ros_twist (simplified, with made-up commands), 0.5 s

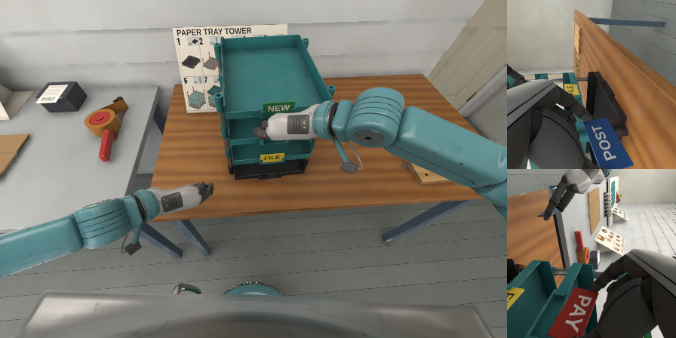R 489 -38 240, 69 17 -70, -14 98 10, 45, tips 15 6 125, 15 87 125, 6 44 68. L 396 167 108, 71 3 -70, -14 98 -10, 44, tips 15 -7 124, 15 -88 125, 6 -44 69. Base. Camera 140 2 590, 56 2 -83, 3 -100 0

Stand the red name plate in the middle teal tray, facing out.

right_twist: {linear: {x: 0.009, y: 0.004, z: -0.011}, angular: {x: 0.00, y: 0.00, z: 0.00}}
right_gripper: {position: 0.030}
right_thumb: {thumb_x: 0.000, thumb_y: 0.000, thumb_z: 0.000}
right_index: {index_x: 0.000, index_y: 0.000, index_z: 0.000}
right_middle: {middle_x: 0.000, middle_y: 0.000, middle_z: 0.000}
left_twist: {linear: {x: 0.000, y: 0.000, z: 0.000}, angular: {x: 0.00, y: 0.00, z: 0.00}}
left_gripper: {position: 0.029}
left_thumb: {thumb_x: 0.002, thumb_y: 0.000, thumb_z: 0.000}
left_index: {index_x: 0.000, index_y: 0.000, index_z: 0.000}
left_middle: {middle_x: 0.000, middle_y: 0.000, middle_z: 0.000}
cmd_vel: {linear: {x: 0.000, y: 0.000}, angular: {z: 0.000}}
